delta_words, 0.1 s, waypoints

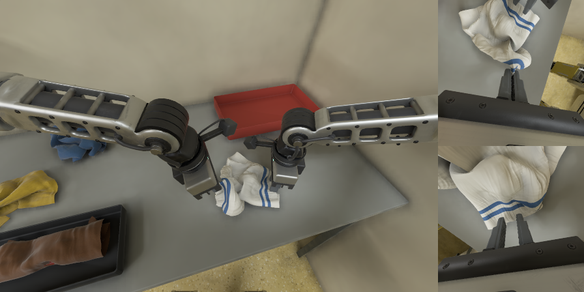R 152 454 263, 0 100 0, 17 0 99, 21. L -8 375 213, 33 94 9, 29 -1 -96, 2. Base. Head 0 49. Camera 487, 0 75 66, 100 0 0

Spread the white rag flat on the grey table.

R left 2 up 6 away 2 ccw 1 open 39 L right 0 close 2 B500500500 E500501
